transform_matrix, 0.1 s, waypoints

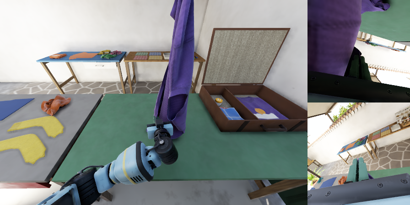R 544 -99 1499, 90 41 -17, 34 -88 -32, 3. L 546 -12 969, 96 16 -25, -17 99 -2, 3. Base. Head 0 39. Camera 170 0 1382, 78 0 -63, 0 -100 0
right matrix: 0.277 0.340 0.899 0.544 -0.230 -0.885 0.405 -0.099 0.933 -0.318 -0.167 1.499; gripper: 0.003
left matrix: -0.242 -0.169 0.955 0.546 -0.064 0.985 0.158 -0.012 -0.968 -0.023 -0.249 0.969; gripper: 0.003
base: 0.000 0.000 0.000
head: 0.000 0.680

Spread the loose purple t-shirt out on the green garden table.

right matrix: 0.280 0.334 0.900 0.542 -0.230 -0.887 0.401 -0.103 0.932 -0.319 -0.172 1.495
left matrix: -0.318 -0.075 0.945 0.537 -0.040 0.997 0.066 0.006 -0.947 -0.017 -0.320 0.976; gripper: 0.004
head: 0.000 0.674
